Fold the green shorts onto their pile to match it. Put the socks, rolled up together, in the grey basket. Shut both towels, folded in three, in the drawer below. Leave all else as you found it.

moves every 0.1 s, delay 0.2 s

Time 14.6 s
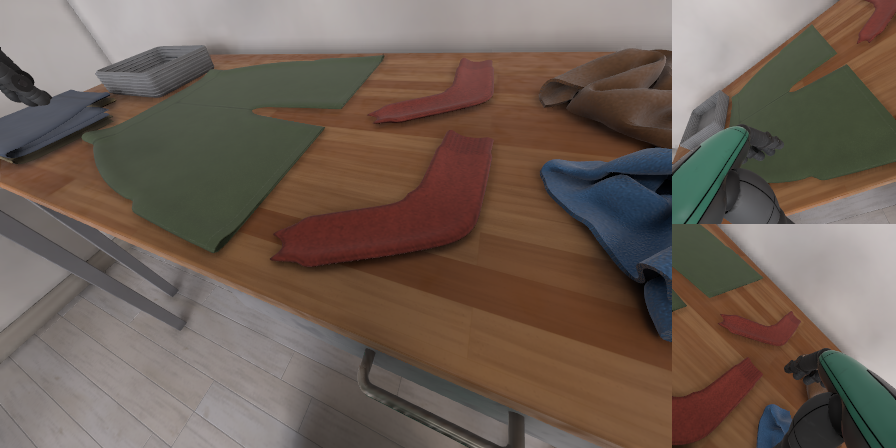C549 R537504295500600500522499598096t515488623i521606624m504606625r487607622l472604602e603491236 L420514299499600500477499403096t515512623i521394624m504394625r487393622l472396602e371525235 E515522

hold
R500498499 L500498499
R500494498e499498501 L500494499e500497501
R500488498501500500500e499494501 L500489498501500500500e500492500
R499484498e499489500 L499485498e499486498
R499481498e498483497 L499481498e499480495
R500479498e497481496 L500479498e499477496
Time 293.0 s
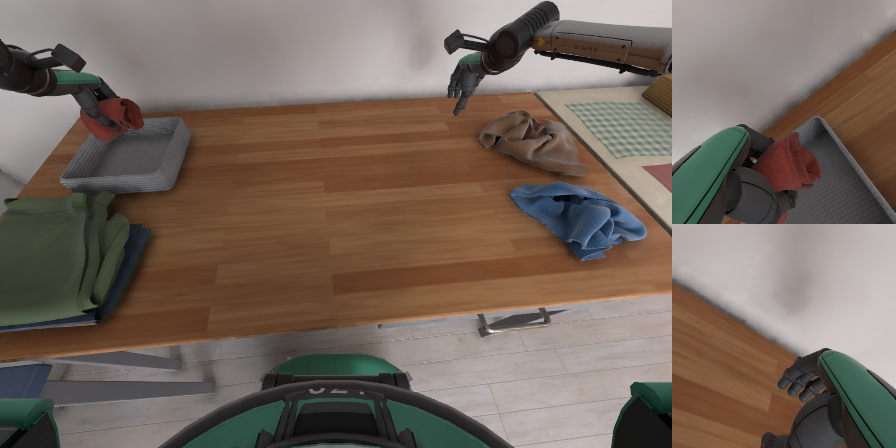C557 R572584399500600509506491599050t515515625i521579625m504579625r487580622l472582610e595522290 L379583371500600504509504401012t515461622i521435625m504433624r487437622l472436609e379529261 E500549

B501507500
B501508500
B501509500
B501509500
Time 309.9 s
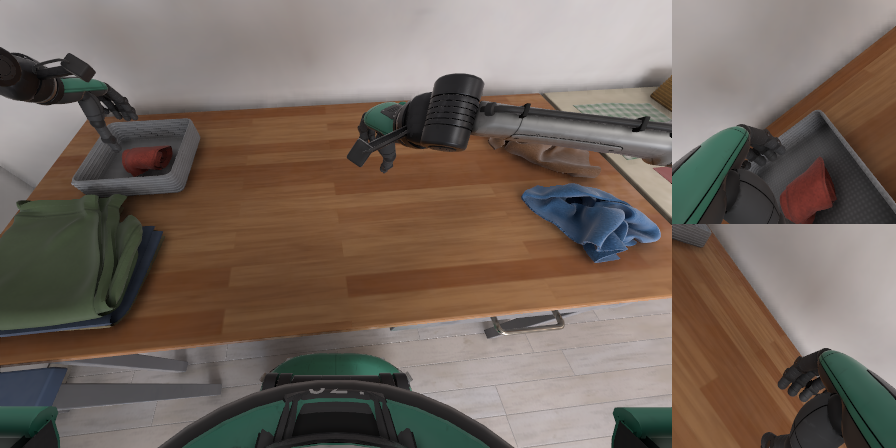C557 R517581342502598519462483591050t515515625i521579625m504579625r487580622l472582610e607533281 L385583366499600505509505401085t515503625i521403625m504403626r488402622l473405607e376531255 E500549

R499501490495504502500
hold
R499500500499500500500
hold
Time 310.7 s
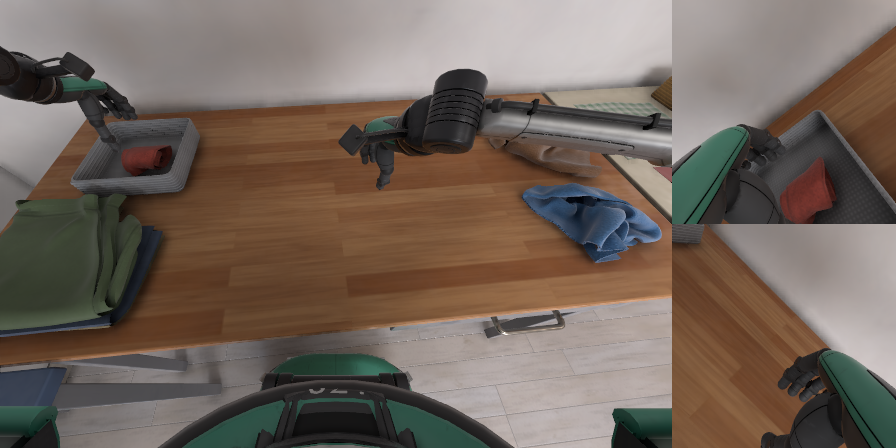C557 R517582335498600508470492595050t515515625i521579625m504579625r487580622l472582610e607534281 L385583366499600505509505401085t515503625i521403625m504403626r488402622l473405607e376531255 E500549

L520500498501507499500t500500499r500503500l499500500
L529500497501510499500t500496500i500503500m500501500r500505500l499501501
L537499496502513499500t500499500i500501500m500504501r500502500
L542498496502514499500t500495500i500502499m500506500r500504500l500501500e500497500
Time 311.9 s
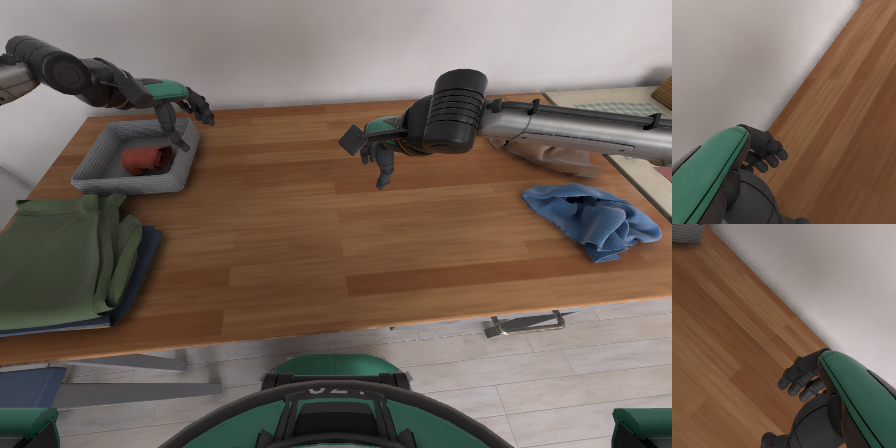C557 R517582335498600508470492595050t515515625i521579625m504579625r487580622l472582610e607534281 L431582361506599512456513411064t515493624i521414626m504415625r488414622l472413610e378532260 E500549

L542498496503514499500t500496500i500504500m500504500l500503500
L537500496502513499500t500500499i501500500m499500500r500503500l500503500
L529499497501511499500t500495500i500502500m500501500
L521500498501508499500t500498500i500503500m500501500
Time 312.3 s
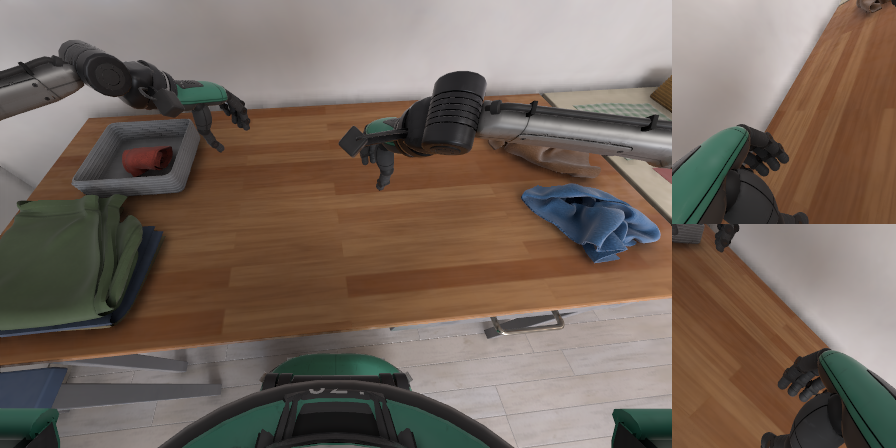C557 R517582336498600508470492595050t515515625i521579625m504579625r487580622l472582610e607534281 L449582360510599513438517423055t515489624i521418626m504419625r488419622l473417609e381533266 E500549

L512500499t500496500i500502500
Lt499500500
Lt500499500i500501500
Lm500501500
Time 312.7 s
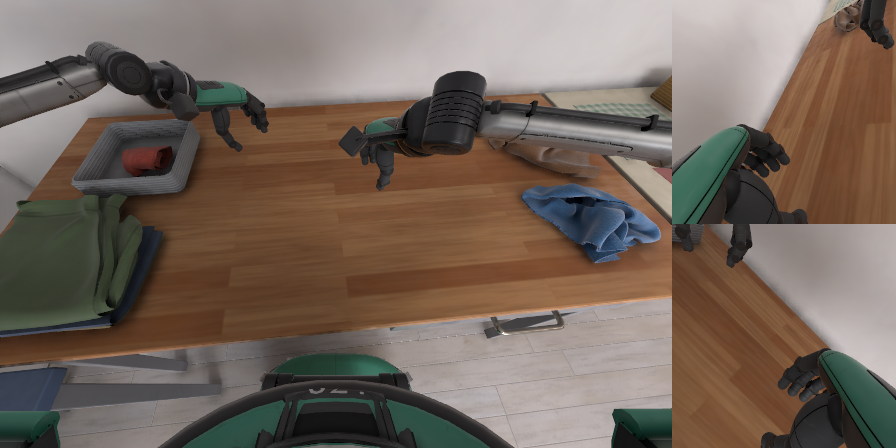C557 R517582336498600508470492595050t515515625i521579625m504579625r487580622l472582610e607534281 L455582359512598513433518428051t515486624i521420626m504420625r488420622l473418609e383533269 E500549

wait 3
B499496500
B499490499
B498483498
B497477497
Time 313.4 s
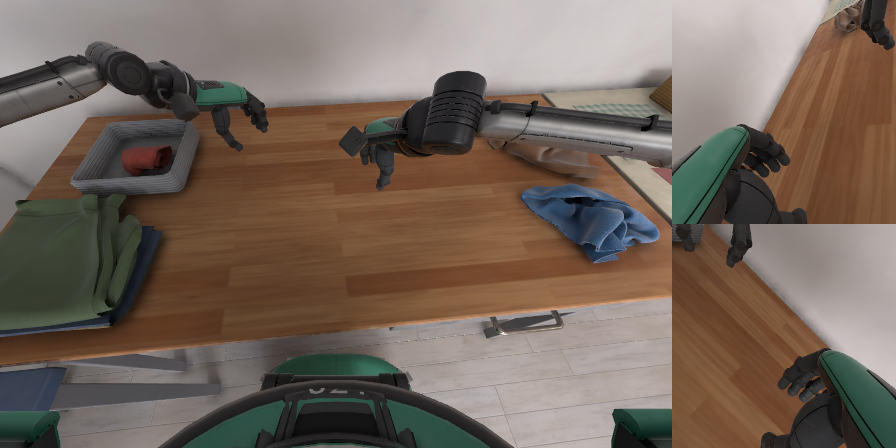C557 R517582336498600508470492595050t515515625i521579625m504579625r487580622l472582610e608534281 L455582359512598513433518428050t515486624i521421626m504421625r488420622l473418609e384533268 E500549

B496471496
B496466495
B495461495
B494456495
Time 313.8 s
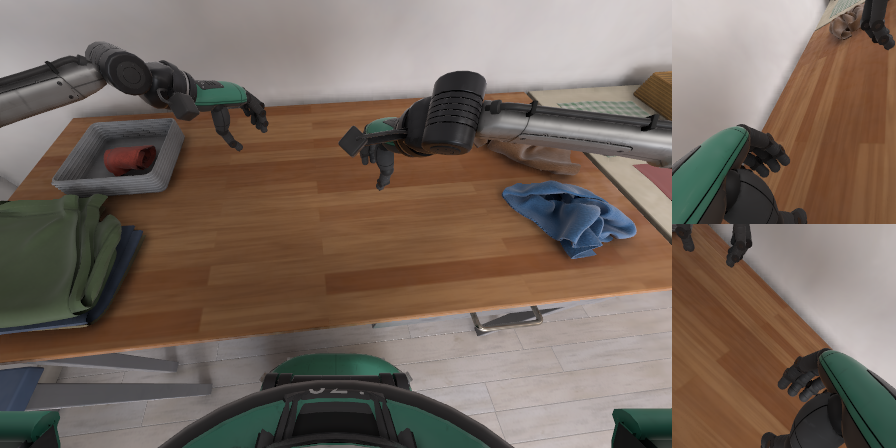C557 R517582336498600508470492595050t515515625i521579625m504579625r487580622l472582610e605534281 L455582359512598513433518428050t515485624i521421626m504421625r488420622l473418609e381533268 E500549

B493451494
L502498499 B493447493
B493444493
B493441492
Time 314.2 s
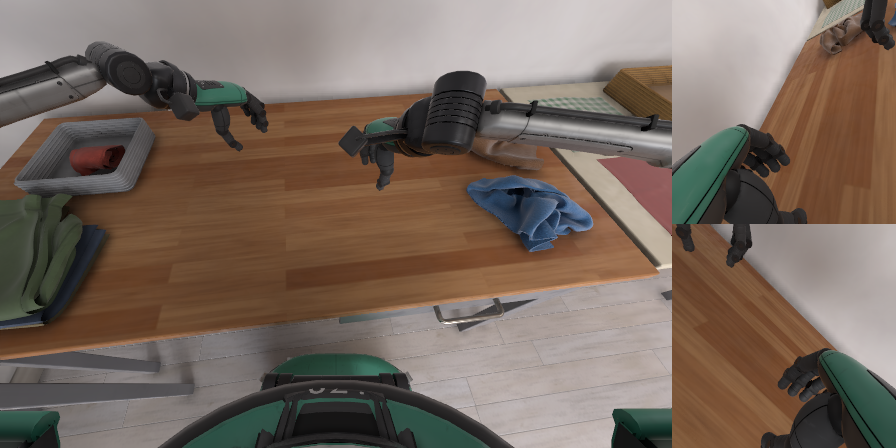C557 R517582336498600508470492595050t515515625i521579625m504579625r487580622l472582610e604534281 L455582359512598513433518428050t515485624i521421626m504421625r488420622l473418609e380533268 E500549

B492439492
B492438492
B491437492
B491437492
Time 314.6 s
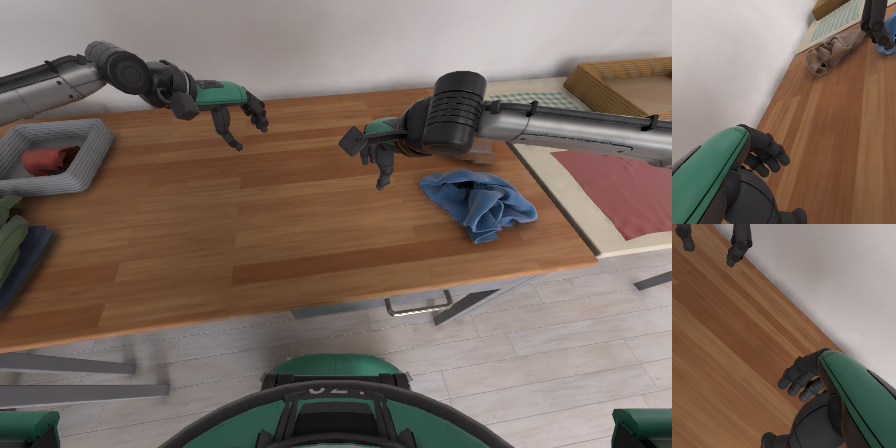C557 R517582336498600508470492595050t515515625i521579625m504579625r487580622l472582610e604534281 L455582359512598513433518428050t515485624i521421626m504421625r488420622l473418609e380533268 E500549

B492438492
B492439492
B492441493
B493443493
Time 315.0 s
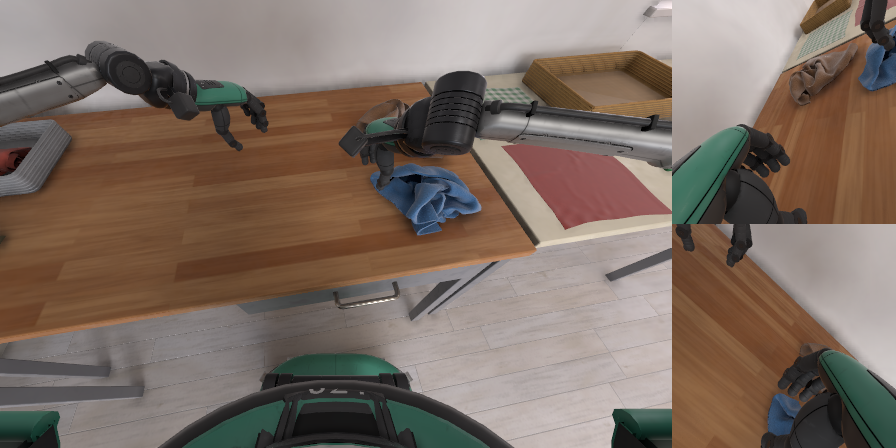C557 R517582336498600508470492595050t515515625i521579625m504579625r487580622l472582610e607534281 L455582359512598513433518428050t515485624i521421626m504421625r488420622l473418609e383533268 E500549

B493446493
B493450493
B494455494
B495460495
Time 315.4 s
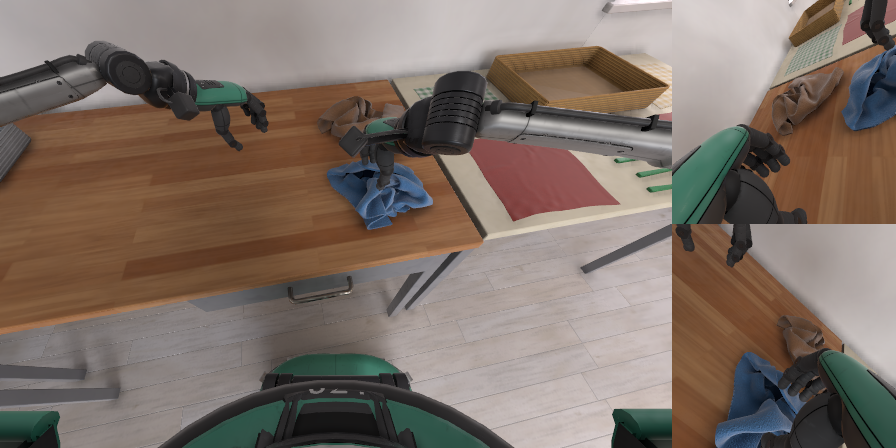C557 R517582336497600508470492595050t515515625i521579625m504579625r487580622l472582610e607534280 L455582359512598513433518428050t515485624i521421626m504421625r488420622l473418609e383533268 E500549

B496465496
B496470496
B497476497
B498482498
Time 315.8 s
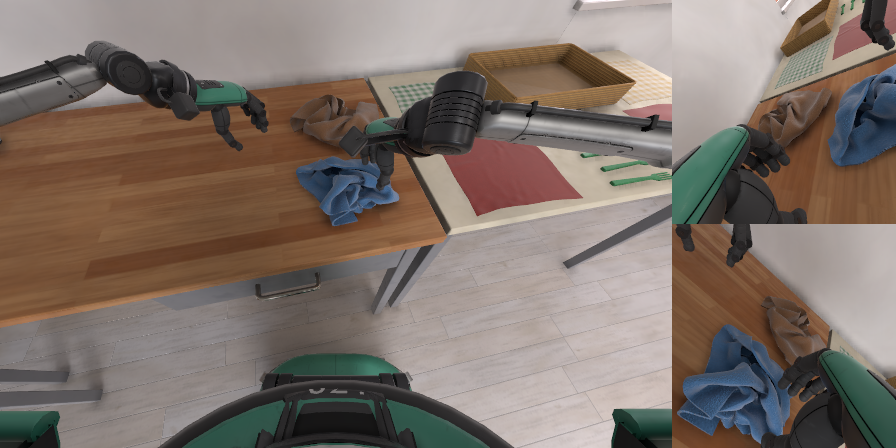C557 R517582336497600508470492595050t515515625i521579625m504579625r487580622l472582610e607534280 L455582359512598513433518428050t515485624i521421626m504421625r488420622l473418609e383533268 E500549

B499489499
hold
hold
hold
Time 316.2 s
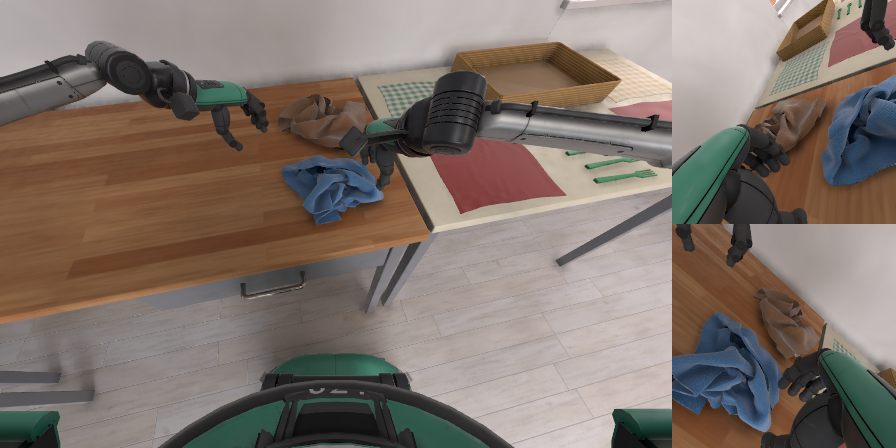C557 R516582336497600508470491595050t515515625i521579625m504579625r487580622l472582610e606534281 L455582359512598513433518428050t515485624i521421626m504421625r488420622l473418609e382533268 E500549

hold
hold
L503500501499498501500
L505500502498496501500r500502500l500502500
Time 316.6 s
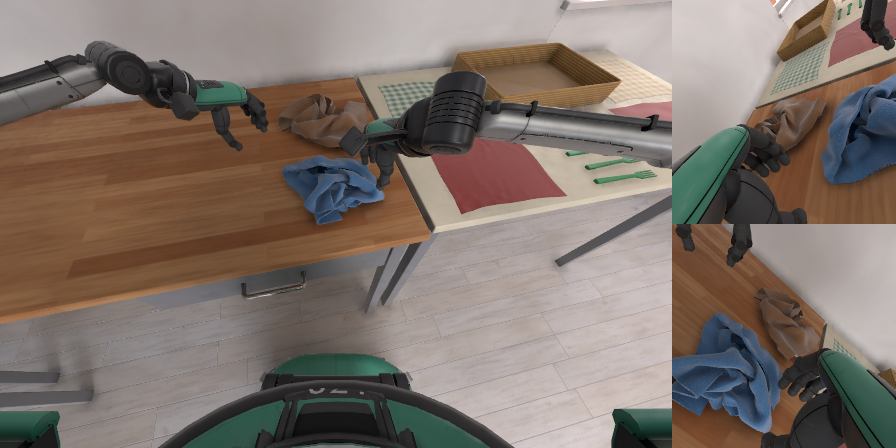C557 R517582336498600508470492595050t515515625i521579625m504579625r487580622l472582610e607534281 L455582359512598513433518428050t515485624i521421626m504421625r488420622l473418609e383533268 E500549

L509501504496493502500t500495500i500503500m500501500
L512503505494491503500t500498500m500502500l500501500
L515505506493489504500t500497500m500501500r500502500l500502500
L516506507493488504500t500493499i500504499m500503499r500503500l500503500
